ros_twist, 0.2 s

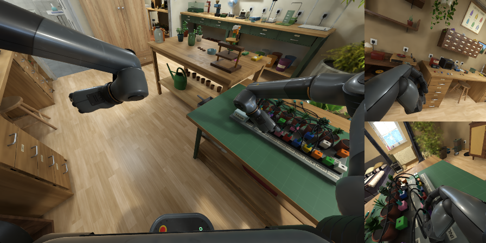R 518 -471 66, 28 -78 -55, -96 -17 -24, 0, tips 14 35 106, 25 55 109, 6 45 63, -14 43 56. L 484 327 264, 57 61 -55, 66 -74 -13, 0, tips 13 -48 103, 24 -45 104, 6 -45 66, -13 -41 59. Base. Head -1 47. Camera 128 0 527, 68 -2 -74, -3 -100 0

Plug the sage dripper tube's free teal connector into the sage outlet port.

right_twist: {linear: {x: -0.003, y: 0.001, z: -0.019}, angular: {x: 0.00, y: 0.00, z: 0.00}}
right_gripper: {position: 0.001}
right_thumb: {thumb_x: -0.002, thumb_y: 0.009, thumb_z: -0.002}
right_index: {index_x: -0.001, index_y: -0.007, index_z: -0.004}
right_middle: {middle_x: 0.000, middle_y: 0.000, middle_z: 0.000}
right_ring: {ring_x: 0.000, ring_y: 0.000, ring_z: 0.000}
left_twist: {linear: {x: 0.000, y: 0.000, z: 0.000}, angular: {x: 0.00, y: 0.00, z: 0.00}}
left_gripper: {position: 0.000}
left_thumb: {thumb_x: 0.000, thumb_y: 0.000, thumb_z: 0.000}
left_index: {index_x: 0.002, index_y: -0.005, index_z: 0.004}
left_middle: {middle_x: 0.000, middle_y: 0.004, middle_z: 0.030}
left_ring: {ring_x: 0.000, ring_y: 0.004, ring_z: 0.026}
cmd_vel: {linear: {x: 0.000, y: 0.000}, angular: {z: 0.00}}
head: {pan: 0.00, tilt: 0.00}
